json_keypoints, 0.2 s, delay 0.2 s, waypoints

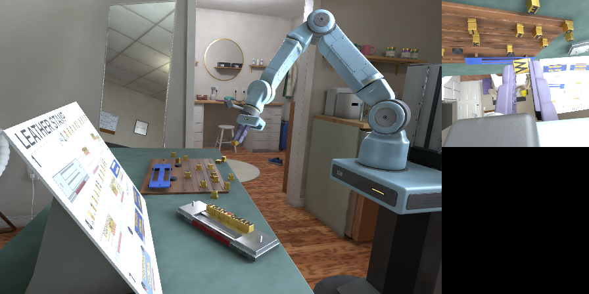R 554 -139 138, 51 22 -83, -39 92 0, 15. Base. Camera 843 780 312, -24 -95 -21, -97 24 4
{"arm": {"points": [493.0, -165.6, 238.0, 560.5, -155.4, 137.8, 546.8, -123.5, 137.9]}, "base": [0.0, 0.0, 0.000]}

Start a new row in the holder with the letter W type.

{"arm": {"points": [498.7, -109.1, 271.5, 537.9, -102.7, 157.8, 530.0, -84.3, 157.9]}, "base": [0.0, -0.2, 0.000]}
